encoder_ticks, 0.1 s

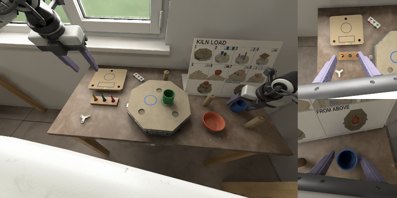R joints 59 57 -66 91 -120 73 45, 563 -374 34, 33 -7 -94, -21 -98 0, 82. L joints 77 69 -55 117 -100 103 59, 452 349 238, 30 8 -95, 26 -97 0, 68. Torso joints 342. Base. Camera 142 16 523, 59 13 -80, 22 -98 0
2715,2700,1295,3085,678,2877,2561,82,2926,2830,1417,3384,912,3223,2714,68,342,0,0,2048

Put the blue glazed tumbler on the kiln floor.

2715,2700,1295,3085,678,2877,2561,42,2926,2830,1417,3384,912,3223,2714,68,342,0,0,2048
